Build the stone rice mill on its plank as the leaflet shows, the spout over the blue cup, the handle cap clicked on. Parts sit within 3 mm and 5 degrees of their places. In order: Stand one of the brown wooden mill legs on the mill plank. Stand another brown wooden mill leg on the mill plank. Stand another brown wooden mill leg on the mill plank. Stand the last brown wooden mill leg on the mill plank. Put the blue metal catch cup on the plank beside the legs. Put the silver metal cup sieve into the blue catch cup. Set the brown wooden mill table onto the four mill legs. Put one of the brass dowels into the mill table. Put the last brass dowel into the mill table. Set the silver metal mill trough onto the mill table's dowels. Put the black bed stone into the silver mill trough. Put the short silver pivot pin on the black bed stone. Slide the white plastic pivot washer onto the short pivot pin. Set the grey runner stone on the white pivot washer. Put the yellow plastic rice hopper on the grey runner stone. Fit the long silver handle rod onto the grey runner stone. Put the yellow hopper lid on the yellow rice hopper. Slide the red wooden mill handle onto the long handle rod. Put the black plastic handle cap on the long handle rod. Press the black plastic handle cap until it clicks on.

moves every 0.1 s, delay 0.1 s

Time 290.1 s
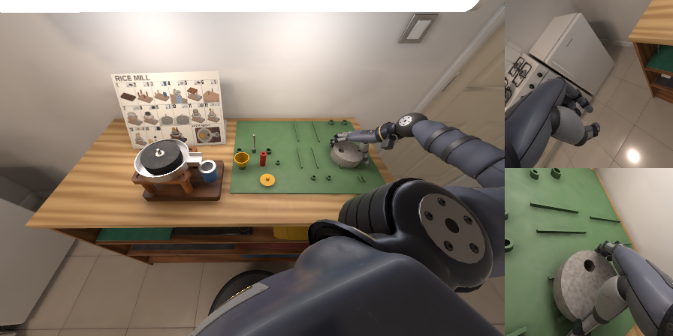C552 R602628372500600499430501571096t515471614i521621615m504622616r488622612l472614595e628563281 L364588217500600501588500453010t515471624i515436626m507456574r490460566l479460560e410592149 E466552

Rt500502501i501495504m500495504r500495504l500495504
Rt500503501i501493504m500495503r500495504l500495504
Rt500504502i500498501m500495503r500494504l500496503
Rt500504503m500495503r500494504l500496503
Rt500504503m500501500r500494503l501493504
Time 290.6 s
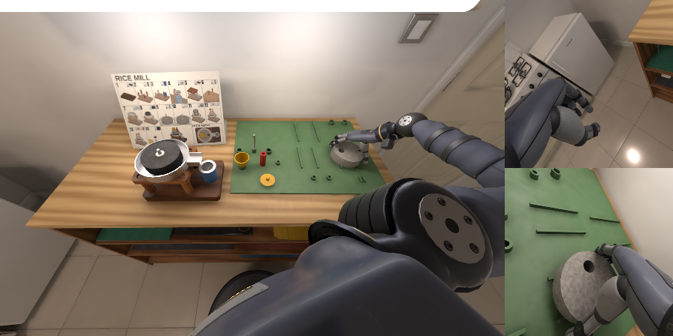C552 R602628372500600499430500571096t515476617i521619617m504616620r488614618l472607601e628563281 L364588217500600501588500453010t515471624i515436626m507456574r490460566l479460560e410592149 E466552

Rt500504503m500501499r500494503
Rt500505502r500499500
Rt500504502l500503498
Rt500505503
Rt500504503l500503498
Rt500503501i500497501l500503498
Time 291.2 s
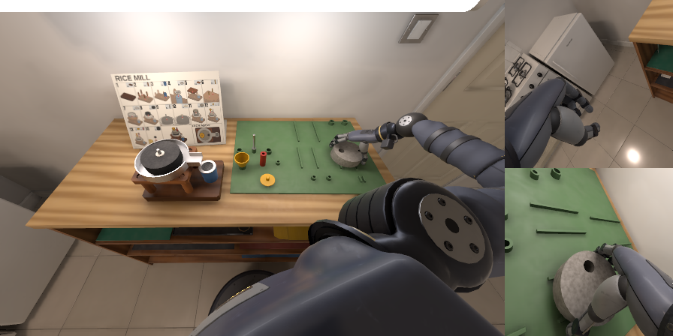C552 R602628372500600499430501571096t515481620i521619616m504618619r488614618l472607600e628563281 L364588217500600501588500453010t515471624i515436626m507456574r490460566l479460560e410592149 E466552

Rt501514503i500491504m500496501r500498501
Rt501528505i500485506m500492502r500496501l500502499
Rt500536504i499480507m500489503r500494502
Rt500532504m500488503r500493502l500499501
Rl500499500
hold
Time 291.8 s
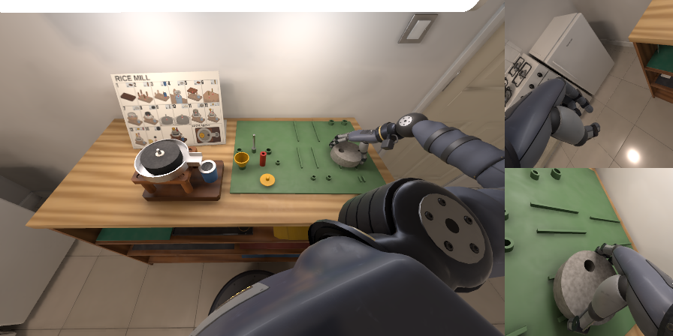C552 R602628372500600499430500571096t516488621i521617617m504616619r487613618l472608600e628563280 L364588217500600501588500453010t515471624i515436626m507456574r490460566l479460560e410592149 E466552

Rl500501499
hold
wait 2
R500494500t499531503r501493502
R499487500
R496478500
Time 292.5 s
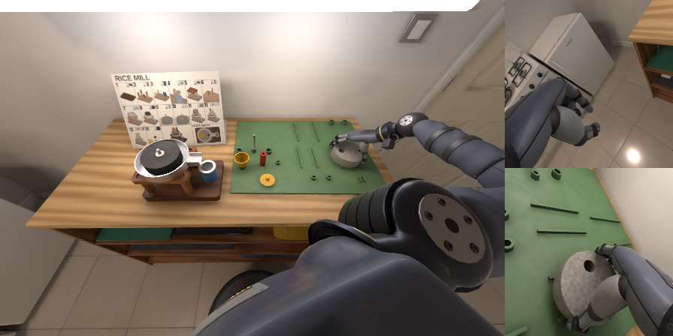C552 R602626371500600498430501571096t516487621i521615618m504615620r487612618l473606601e628562279 L364588217500600500588500453010t515471624i515436626m507456574r490460566l479460560e409592149 E466552

R489470499
R475465496t498532504m501491502
R463466493
R453473492
R448480491e500495504
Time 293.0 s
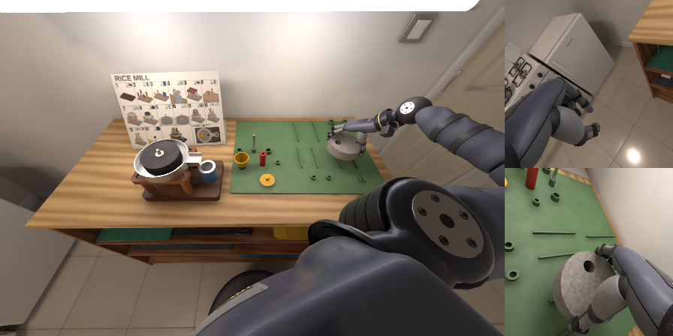C552 R585612369500600499430501571096t516486621i521615618m504615620r487612618l473606601e628557279 L364588217500600500588500453010t515471624i515436626m507456574r490460566l479460560e410592149 E466552

R445483490e499497509
R445484490
R445485490t497532503i499484505r502494502
R445486490501499501500
R445486490e492498528
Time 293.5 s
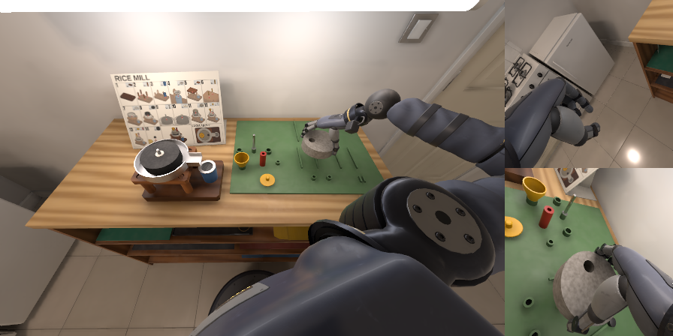C552 R559607365500600499429501571096t515487621i521616618m504616620r488613618l473606601e627554287 L364588217500600500588500453010t515471624i515436626m507456574r490460566l479460560e410592149 E466552

R445485490e490500532
R445485490t497531503m501489502r502492503
R445486490
R446486489
R445485490i498483506r501490503
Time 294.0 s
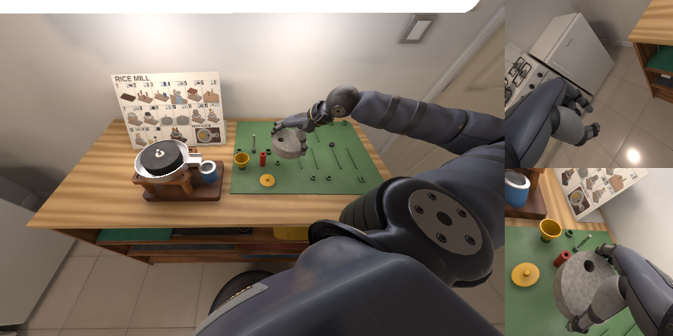C552 R530601360500600499429500571096t515487622i522616618m504616620r488613618l473606601e620553308 L364589217500600500588500453010t515471624i515436626m507456574r490460566l479460560e410592149 E466552

R445485490
R445485490
R446485489
R446486490
R446486490e448490539
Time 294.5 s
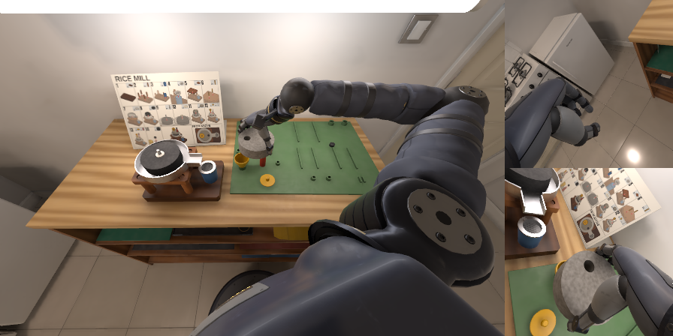C552 R501595355500600499429500571096t515487622i521616618m504616620r487613619l473607601e599549332 L364589217500600500588500453010t515471624i515436626m507456574r490460566l479460560e410592149 E466552

R445485490e446488535
R446485490e444486529
R446485489501499500500e443487524
R446485489e442488519
R446485489e442488514
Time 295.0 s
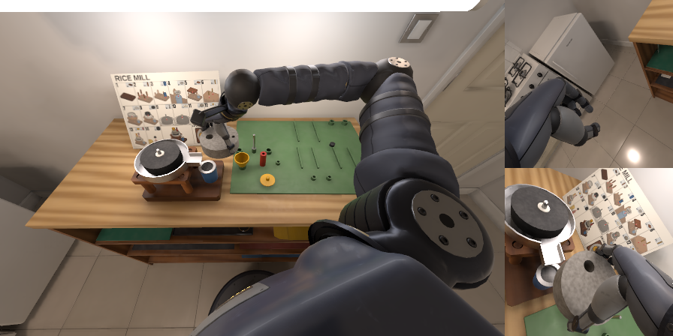C552 R471589350500600499429501570096t515487622i521616618m504616620r487613619l472607601e569542348 L364588217500600500588500453010t515471624i515436626m507456574r490460566l479460560e410592149 E466552

R446485490e444488509
R447485490e443489504
R448485490e446490500
R451486490t497530503r502489503e449490496
R456488491e455493494
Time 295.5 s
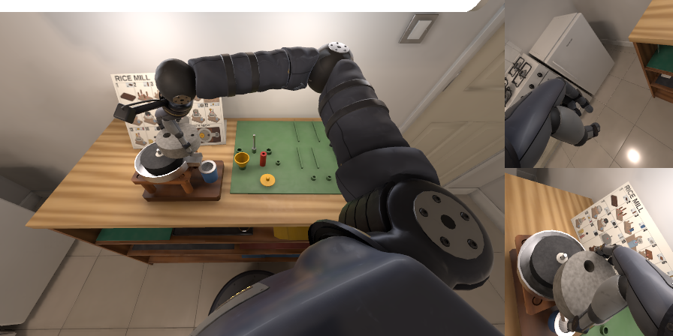C552 R443583345500600499429501570096t515487622i521616618m504616620r488613619l472607600e539537349 L364588217500600500588500453010t515471624i515436626m507456574r490460566l479460560e410592149 E466552

R462492493e462496493
R473499495e472499494
R485504497e485503497
R495503499e494503499
Re500500500
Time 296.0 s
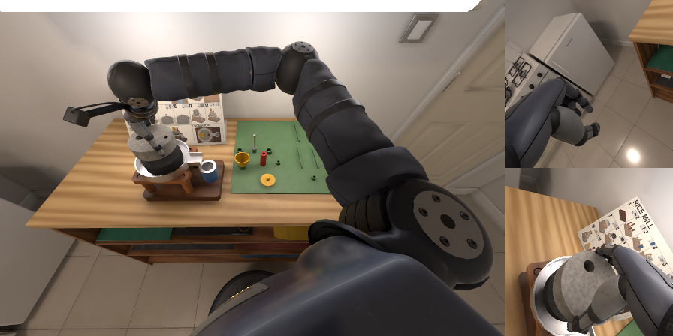C552 R430585343500600499429501570096t515487622i521616618m504616620r488613619l472607600e526537347 L364588217500600500588500453010t515471624i515436626m507456574r490460566l479460560e410592149 E466552

hold
hold
hold
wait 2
R501496499
R501495498
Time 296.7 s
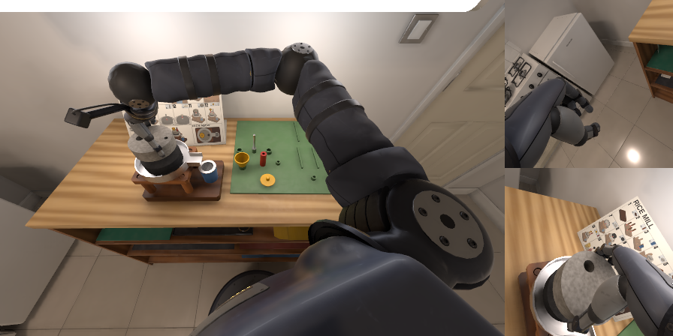C552 R430585343500600499429500570096t515487622i521616618m504616620r488613619l472608600e526537347 L364588217500600500588500453010t515471624i515436626m507456574r490460566l479460560e410592149 E466552

R501495498
hold
Rt496529503r503489503
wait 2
R501498499501500500500
R501500499
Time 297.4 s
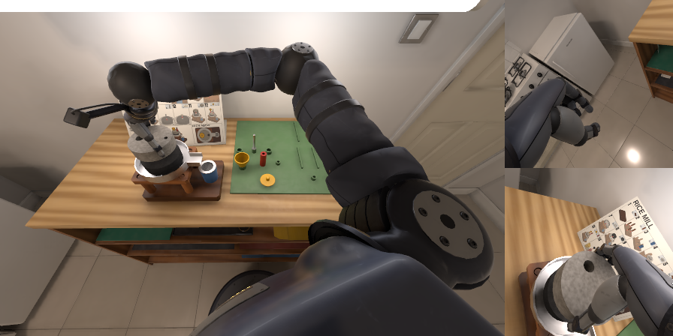C552 R430584343500600500429500570096t515487621i521616618m504616620r488613619l472608600e526537347 L364588217501600500588500453010t515471624i515436626m507456574r490460566l479460560e410592149 E466552

R501501499502500500500
R501500499
R501501499
R501501499
R501501499
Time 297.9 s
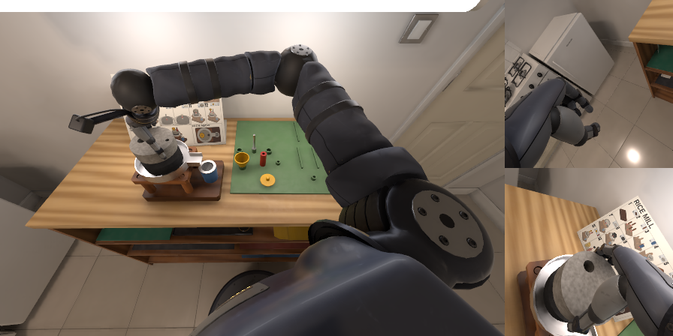C552 R430587343500600501429499570096t515487621i521616618m504616620r488612619l472608600e526539347 L364588217501600500588500453010t515471624i515436626m507456574r490460566l479460560e410592149 E466552

R501501499
R501501499
R501501499
R501501499
R501501499
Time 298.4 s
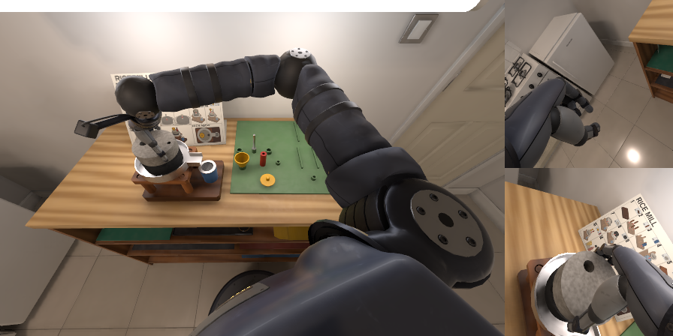C552 R430590343500600501429499570096t515487621i521616618m504616620r488612619l472608600e526540348 L364588217500600500588500453010t515471624i515436626m507456574r490460566l479460560e410592149 E466552

R501500499
R501500499
R501501500
R501500500t498529503i497484505m500489502r502488504
R501499499
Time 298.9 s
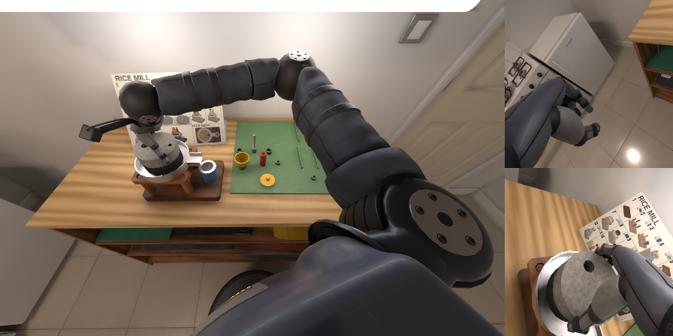C552 R430591343500600501429499570096t515487621i521616618m504616620r488612619l472608600e526541348 L364588217500600501588500453010t515471624i515436626m507456574r490460566l479460560e410592149 E466552

hold
Rr502490503
hold
R501502500t498522503i498488504m501492501r502493502
R500502500t499507502i499496502m500497501r501498501l500501500
R499502501t500499500i500501500m500501500r500501500
R498502502t500498499i500502499m500502499r500502499l500502498
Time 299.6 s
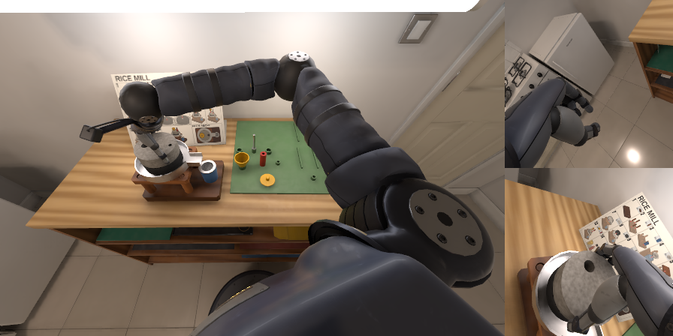C552 R430592343500600502429499570096t515486621i521617617m504616619r488613619l472608600e526541348 L364588217500600501588500453010t515471624i515436626m507456574r490460566l479460560e410592149 E466552

R498500502t500498498i500502498m500503497r500503498l500503497e499495499
R499490502t499498498i500504496m500505496r500504497l500505497
R499479501t502490494i500506495m500505496r500509493l499511491
R500476500t501488492i500503498m500503498r500507494l499509493
R500481500t499491494i500500501
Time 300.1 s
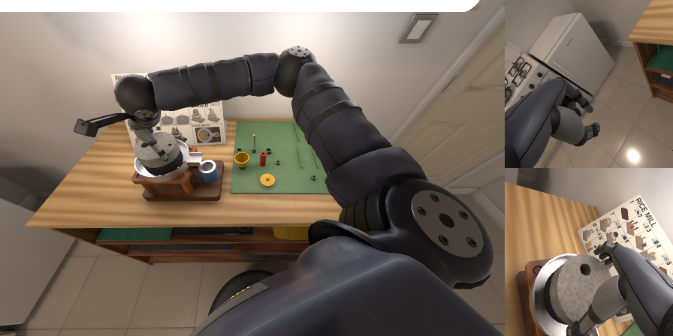C552 R429585344500600502429499570096t516473615i521623612m504622615r488622612l471619591e526537347 L364588217500600501588500453010t515471624i515436626m507456574r490460566l479460560e410592149 E466552

R500488500t499498498r500501499l500501499
Ri500499501
hold
Rl500499501
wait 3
R500501501
hold
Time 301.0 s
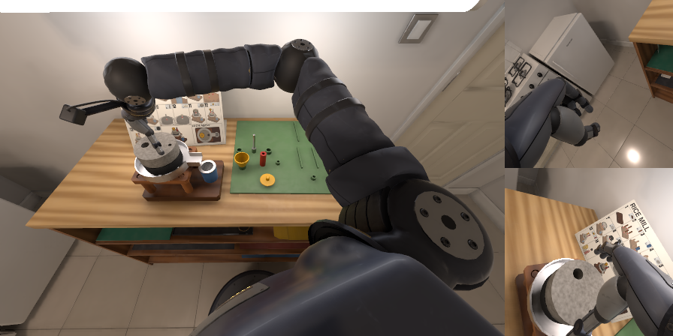C552 R429582344500600502429499570096t515471613i521622614m504622615r487623611l471619591e526536347 L364588217500600501588500453010t515471624i515436626m507456574r490460566l479460560e410592149 E466552

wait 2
Rt500501501
Rt500504503i501496503m500498502r500491504l500499501
Rt502508506i502492507m501492506r500459505l500483511
Rt500512507i503488508m502487508r501425481l505442511
Rt499512507i502488507m502487508r502432456l508425484
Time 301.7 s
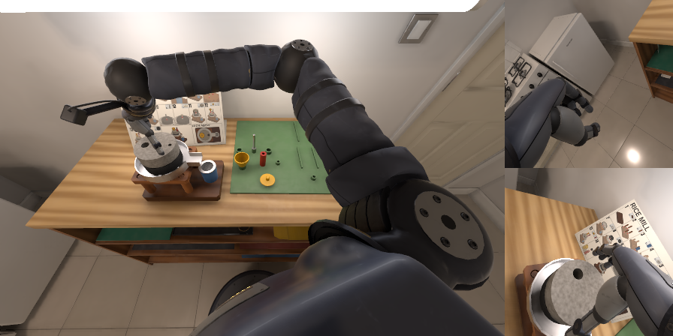C552 R429583344500600502429499570096t516481620i523612622m505613622r489560606l474577605e526536347 L364588217500600501588500453010t515471624i515436626m507456574r490460566l479460560e410592149 E466552

Rt501509504i501491504r501463456l507444456
Rt502504502r501491477l503479460
Rt500501501r501499490
Rt498500500m500499500
Rr500501496l500500498
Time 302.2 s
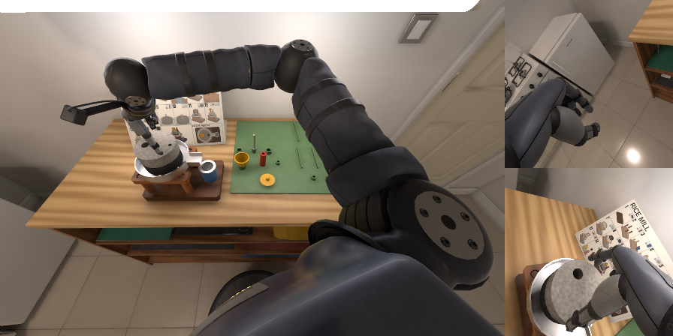C552 R429582344500600502429499570096t516487623i524606624m506607625r490540568l478539561e526536347 L364588217500600501588500453010t515471624i515436626m507456574r490460566l479460560e410592149 E466552

R504494501t499509502i500488501m500491500r500500498
R511484503500498500500t500514502i500486501m500488500
R525483507500497500500t500510501i500494500m500488500
R541492511499496500500t500502500i500497500m500495500
R551505514499495500500i500499500m500497500e554504507
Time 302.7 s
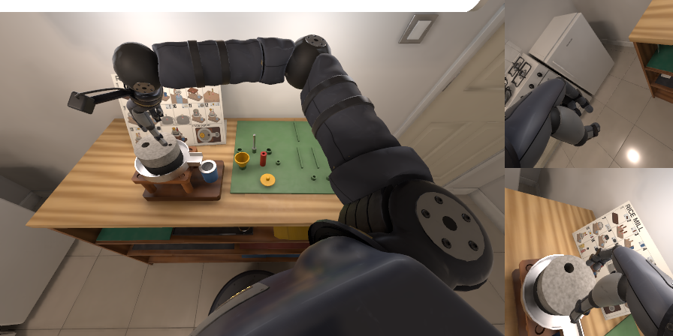C552 R439577347500600502426499567080t515499625i524594625m506594625r490540566l478539559e537535349 L364588217501600501588500453010t515471624i515436626m507456574r490460566l479460560e410592150 E466552

R554513516499495500500
R553517515499495500500t500500499
R551519514499495500500t500503500
R550520514500495499500t500502500i500499500m500499500
R550522514500495499500t500509501i500495500m500495500r500500499l501500499
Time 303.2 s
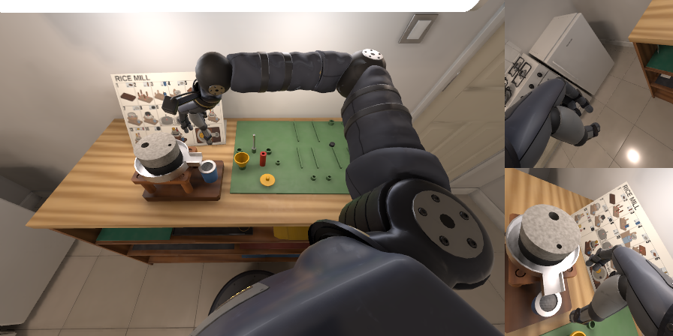C552 R467586354500600501420499560078t515499625i524592625m506592625r490540566l478539559e568543348 L364588217501600501588500453010t515471624i515436626m507456574r490460566l479460560e410592149 E466552

R549526514499495500500t500501500i500499500m500499500r500501500l501500500e552514483
R546531513499495500500t500501499i500502500m500502500r500500501e547514481
R540536511500495499500t500498499i500503500r500500501e538515482
R532541509500496499500e530513483
R522540506499497500500
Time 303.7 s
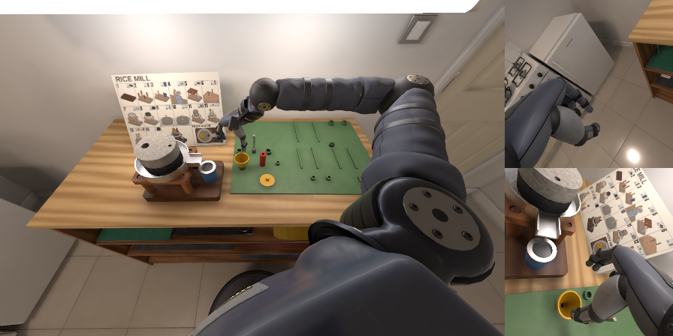C552 R491606361500600500415500552076t515501624i524592625m506593625r490540566l479539559e590550339 L364588217500600501588500453010t515471624i515436626m507456574r490460566l479460560e410592149 E466552

R511533503499498500500
R504521501
R501509500
hold
hold
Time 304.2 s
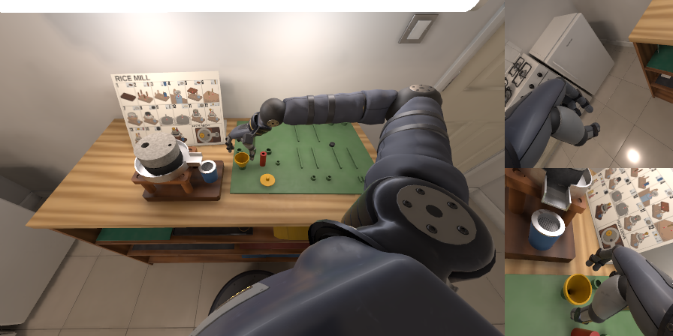C552 R493614361500600499414500551076t515501624i524592625m506593625r490540566l479539559e593553338 L364588217500600501588500453010t515471624i515436626m507456574r490460566l479460560e410592149 E466552

hold
hold
R499499501
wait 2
R500500500
hold
R500502500
R501511499501500500500
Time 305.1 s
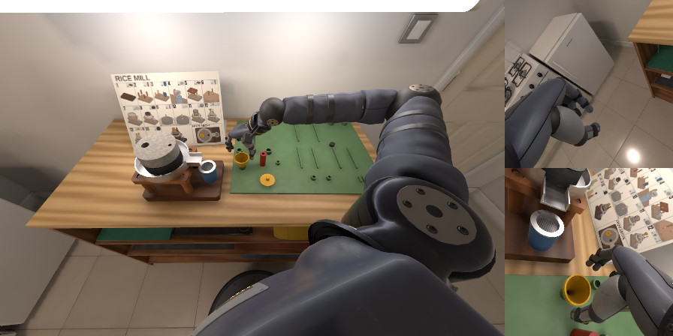C552 R493614362500600499414500551076t515501624i524592625m506593625r490540566l479539559e592553338 L364588217500600501588500453010t515471624i515436626m507456574r490460566l479460560e410592149 E466552

R501520499
R501521499
R500515500
R501508500
hold
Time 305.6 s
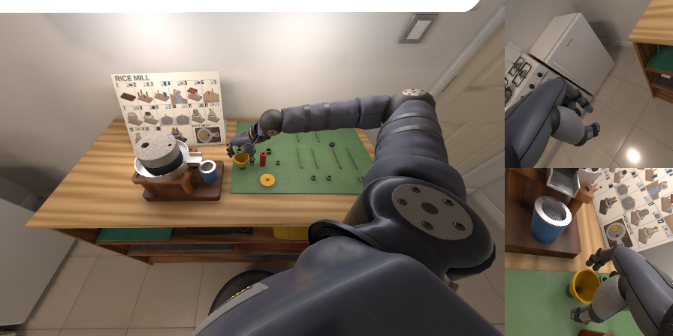C552 R493622361500600500414500551076t515501624i524592625m506593625r490540566l479539559e592556338 L364588217500600501588500453010t515471624i515436626m507456574r490460566l479460560e410592149 E466552

hold
hold
Rt500510500i500491500m500491500
Rt500513500i500488500m500488500
Rt500513500i500488500m500488500
Rt500511500i500489500m500488500
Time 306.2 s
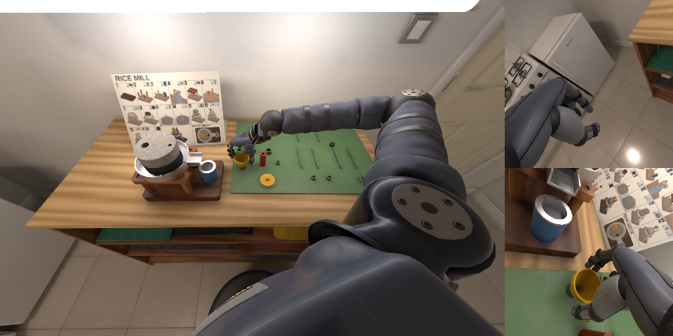C552 R493622361500600500414500551057t515511624i524582625m506583625r490540566l479539559e592556338 L364588217500600501588500453010t515471624i515436626m507456574r490460566l479460560e410592149 E466552

Rt500503500i500499500m500499500r500500499
Rt500509499i499498499m500499499r500500497l500500498
Rt501515498i499496499m500497498
Rm500495499r500500497l501500497
Rt501514499i499491500m500492499r500500497
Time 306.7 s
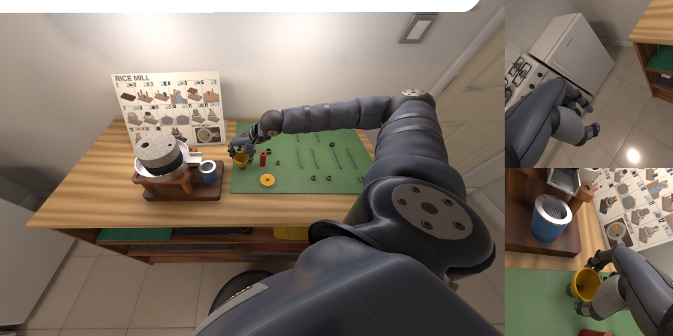C552 R493622361500600500414500551051t515515624i524581625m506581625r490540563l479539557e592556338 L364588217500600501588500453010t515471624i515436626m507456574r490460566l479460560e410592149 E466552

Rr500500497l501501497
Rt501514498r500500497
Rt501515498r500500497l500500498
Rr500501497l500500498
R500495500
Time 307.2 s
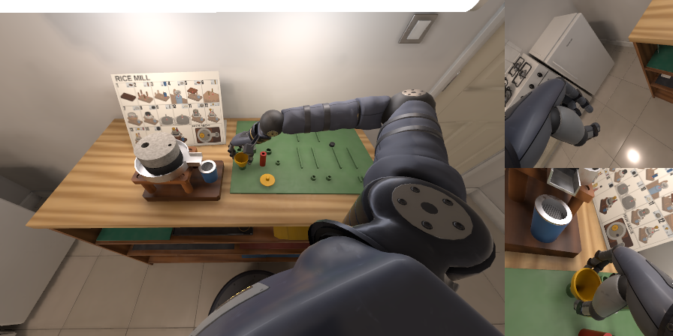C552 R493622361500600500414500551051t515514624i523579626m506580625r490540559l479540553e592556338 L364588217500600501588500453010t515471624i515436626m507456574r490460566l479460560e410592149 E466552

R499487500
R498477500r500501498l500501499
R495468499
R489462497e494487505
R480458495r499501499l500501499e483484509
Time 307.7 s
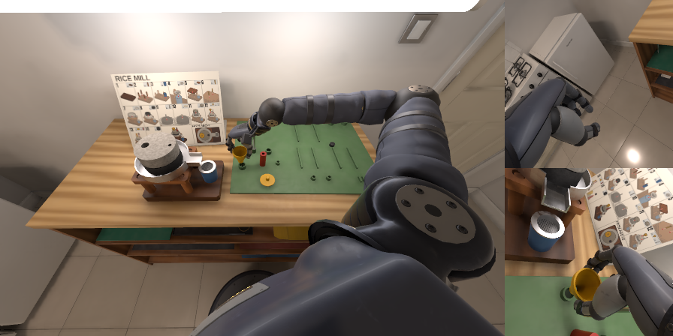C552 R490607361500600500414500551051t515514624i523579626m506580625r490541557l479541552e591552338 L364588217500600501588500453010t515471624i515436626m507456574r490460566l479460560e410592149 E466552

R473458494499500499500
R467460492
R464463491
R462466491500500499500
R460468491
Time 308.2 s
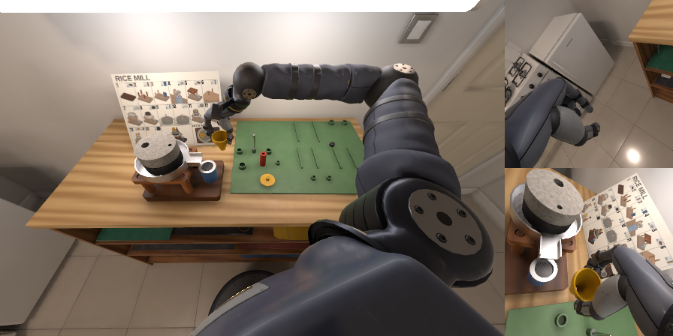C552 R471587356502600500414502551051t515514624i523579626m506580625r490542556l478542551e575544346 L364588217500600501588500453010t515471624i515436626m507456574r490460566l479460560e410592149 E466552

R458469490500499499500e456480510
R458471489e455478506
R457471489500500500500
R457472490
R457473490500500500500
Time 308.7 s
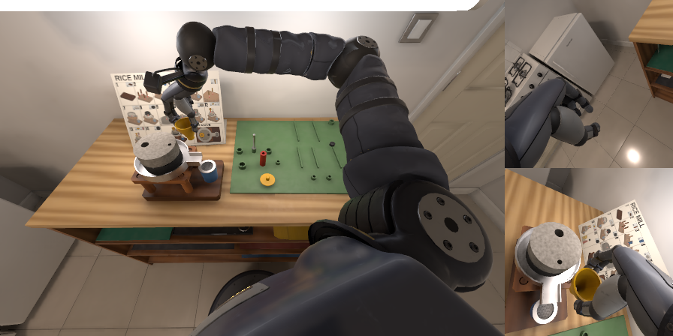C552 R451572351502600499414503551051t515514624i523579626m506580625r490542556l478542551e551534349 L364588217500600500588500453010t515471624i515436626m507456574r490460566l479460560e410592149 E466552

R456477489499500499500
R454480488
R454490489e454489490
R458504490
R469515493500500500500
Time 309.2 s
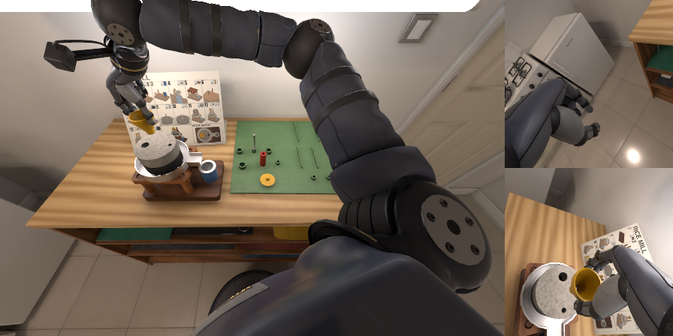C552 R425567345504600498414505550051t515514624i523580626m506580625r490542556l478542551e526529346 L364589217500600501588500453010t515471624i515436626m507456574r490460566l479460560e410592150 E466552

R484521496
R495517500
R500508500
hold
hold
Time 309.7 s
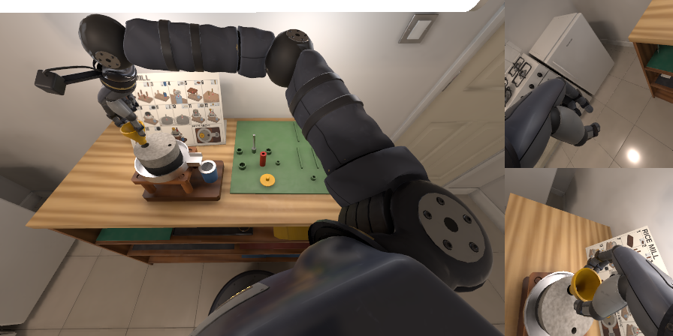C552 R422572345504600498414505551051t515514624i523579626m506580625r490542556l478542551e521532345 L364588217500600501588500453010t515471624i515436626m507456574r490460566l479460560e410592149 E466552

hold
hold
hold
R501500500
hold
hold
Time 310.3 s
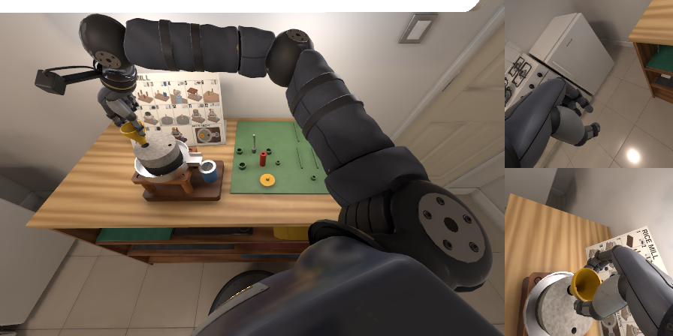C552 R423572345504600498414504550051t515514624i523579626m506580625r490542556l478542551e522532345 L364588217500600501588500453010t515471624i515436626m507456574r490460566l479460560e410592149 E466552

R501502500
R501503499501500501500
R501503499
R502502499501500502500
R502502500
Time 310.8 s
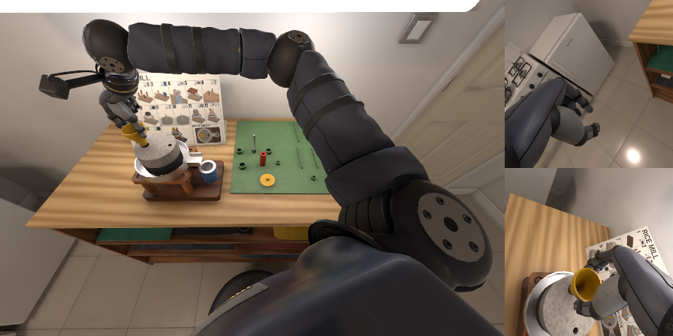C552 R423573344502600499414502550051t515514624i523579626m506580625r490542556l478542551e523532346 L364588217500600501588500453010t515471624i515436626m507456574r490460566l479460560e410592149 E466552

R501503500501500501500
R500504501
R500505502
R500505502
R500505500
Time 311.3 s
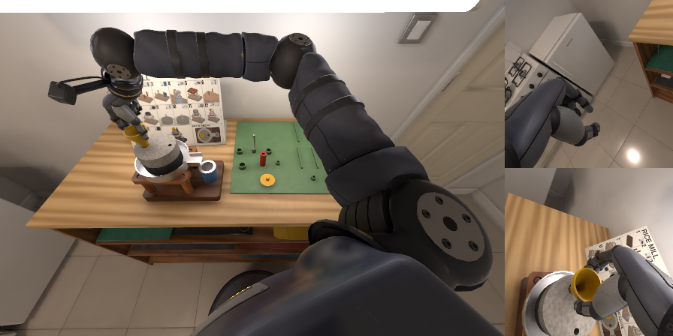C552 R423576345501600500414501550051t515514624i523579626m506580625r490542556l478542551e524534346 L364588217500600501588500453010t515471624i515436626m507456574r490460566l479460560e410592149 E466552

R500505499
R500505499
R500504500
R501504500
R501504500
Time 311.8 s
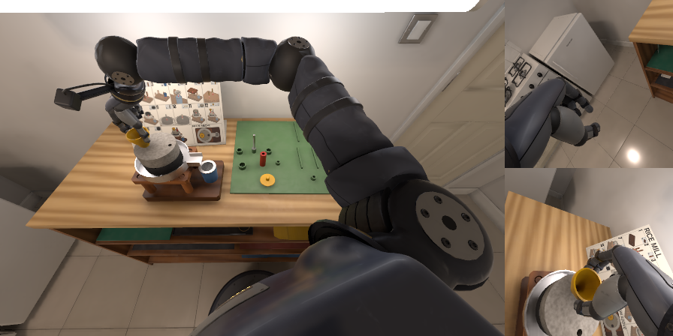C552 R423578345501600500414501551051t515514624i523579626m506580625r490542556l478542551e524535346 L364588217500600501588500453010t515471624i515436626m507456574r490460566l479460560e410592149 E466552

R500504500
R500502500
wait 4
R501501500
hold
hold
R500501500t501513498i500494499m500494499r500501500
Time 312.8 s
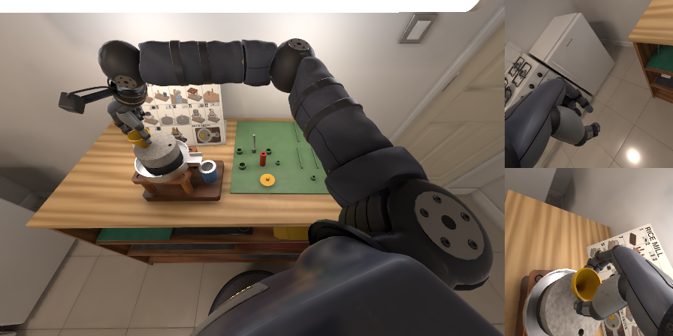C552 R423579345501600500414501551051t515514624i524580626m506580625r490542556l478542551e524536347 L364588217500600501588500453010t515471624i515436626m507456574r490460566l479460560e410592149 E466552

Rt500505500i500497500m500498500
Rt500499500i500501500m500501500r500499500
Rt500498500i500502500m500502500r500499500
Rt500497500i500503500m500503500
Rt500496500i500504500m500504500
Rt500491500i500509500m500509500r500500503l500499503
Rm500507500r500499503
